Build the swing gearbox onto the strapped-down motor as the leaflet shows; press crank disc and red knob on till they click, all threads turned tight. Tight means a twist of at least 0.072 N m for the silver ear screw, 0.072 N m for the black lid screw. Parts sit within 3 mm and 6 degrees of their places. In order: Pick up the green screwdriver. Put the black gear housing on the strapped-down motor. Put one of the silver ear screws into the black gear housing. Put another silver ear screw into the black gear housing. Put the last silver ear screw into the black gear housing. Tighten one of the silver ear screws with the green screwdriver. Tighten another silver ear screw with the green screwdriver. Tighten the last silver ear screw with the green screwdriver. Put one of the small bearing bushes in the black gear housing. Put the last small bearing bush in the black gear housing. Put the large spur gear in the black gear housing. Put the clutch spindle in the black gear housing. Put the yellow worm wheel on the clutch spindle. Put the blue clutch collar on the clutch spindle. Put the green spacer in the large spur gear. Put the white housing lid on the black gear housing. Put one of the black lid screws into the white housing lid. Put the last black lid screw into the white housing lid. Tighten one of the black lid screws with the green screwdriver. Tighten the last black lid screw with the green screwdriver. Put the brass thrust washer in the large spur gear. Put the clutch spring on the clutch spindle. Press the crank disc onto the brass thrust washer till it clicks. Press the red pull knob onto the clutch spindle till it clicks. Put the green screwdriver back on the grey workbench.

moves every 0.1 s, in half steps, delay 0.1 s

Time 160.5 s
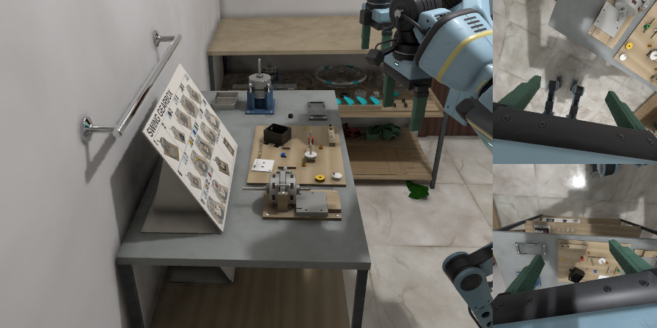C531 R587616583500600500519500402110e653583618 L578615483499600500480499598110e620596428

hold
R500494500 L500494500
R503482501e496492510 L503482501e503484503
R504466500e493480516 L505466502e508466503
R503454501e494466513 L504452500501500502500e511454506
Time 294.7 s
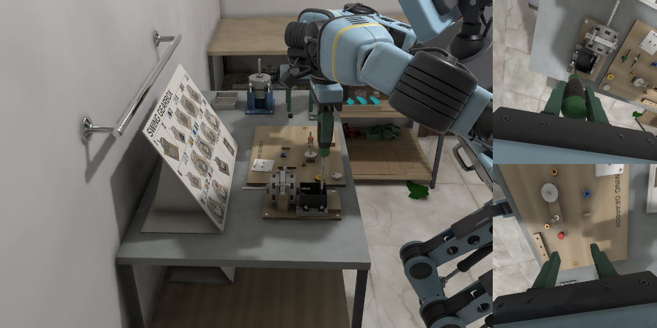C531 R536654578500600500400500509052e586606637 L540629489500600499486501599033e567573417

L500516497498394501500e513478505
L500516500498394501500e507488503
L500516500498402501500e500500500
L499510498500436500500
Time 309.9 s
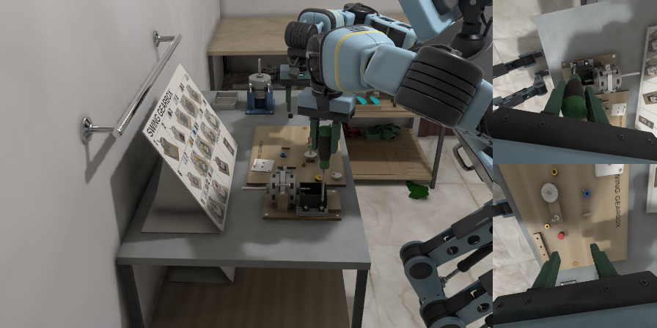C531 R536654578500600500400500509052e586606637 L540635488500600499408500539033e568572416

L499500498500494500500
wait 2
L500498500500500500500
hold
L500500500
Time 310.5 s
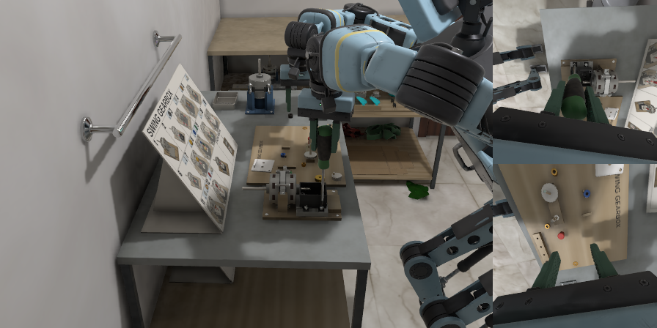C531 R536654578500600500400500509052e586606637 L540635488500600500406500533033e568571416

hold
hold
hold
hold
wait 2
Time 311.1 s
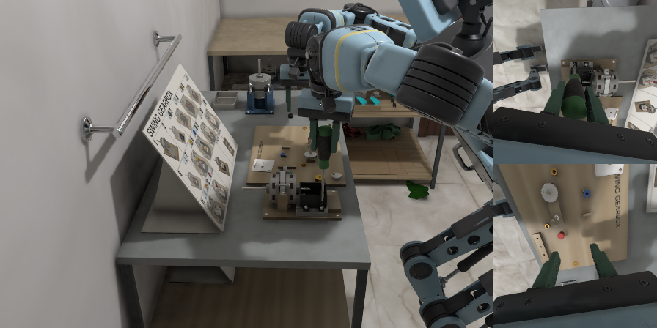C531 R536654578500600500400500509052e586606637 L540635488500600500406500533033e568571416

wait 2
L500506500
L500512500500506500500e489520495
L500512500502546499500e478546486
L502506499502590499500
L502504499502612499500
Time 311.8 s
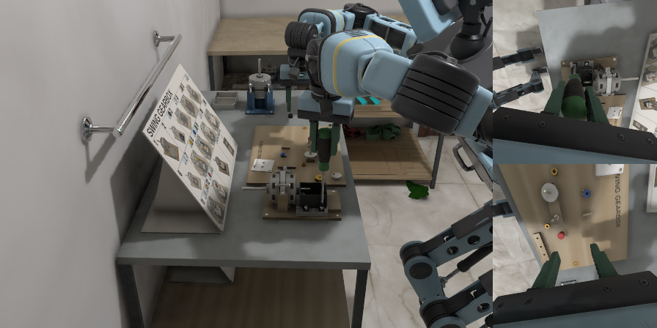C531 R536654578500600500400500509052e586607637 L540637488500600500411500546033e566576415

L502504499500616500500
L502504499500618500500e488528496
L499504498500616497500
L499504498500616497500e492520499
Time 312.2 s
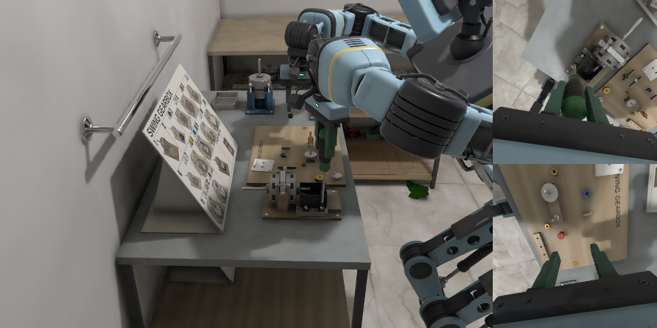C531 R536654578500600500400500509052e586606637 L541637488499600500476500597033e563583413

L500504497500616500500
L502504499500618500500
L499504498499616498500e490526500
L499504498499616498500
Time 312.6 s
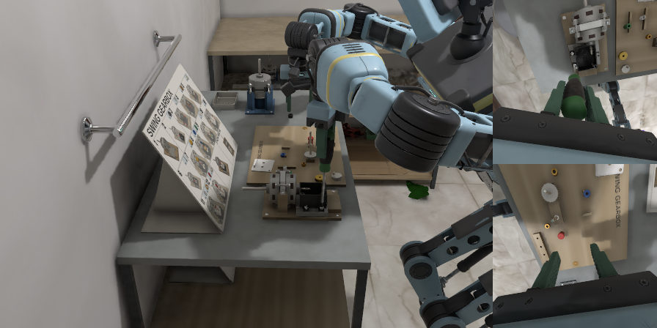C531 R536654578500600500400500509052e586607637 L541637488499600501558500581033e561589413

L499504498500616500500e493520500
L499504498500618500500
L499504498500616500500
L497504500500616500500e492522503
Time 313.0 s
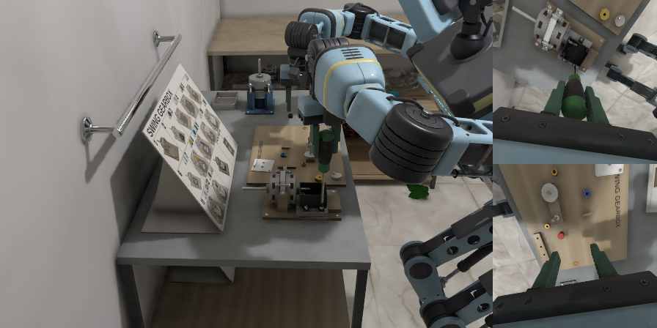C531 R536654578500600500400500509052e586606637 L540637487500600501600500508033e559593413

L497504500499616498500
L498504501500616500500e493518505
L500504500500616500500
L500504500500616500500e495514506
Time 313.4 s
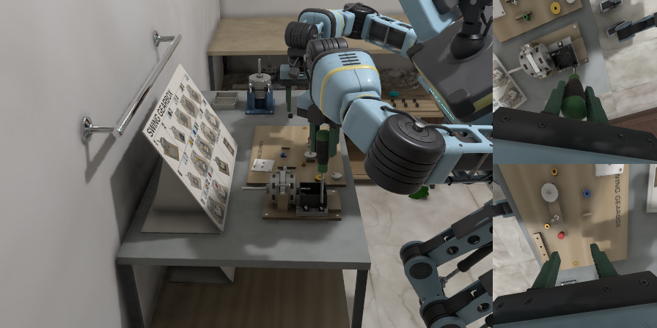C531 R536654578500600500400500509052e586606637 L540637487500600501578500438033e558598413

L498504501500616500500
L498504501500618500500
L500504500500610500500e495516503
L500498500500568500500
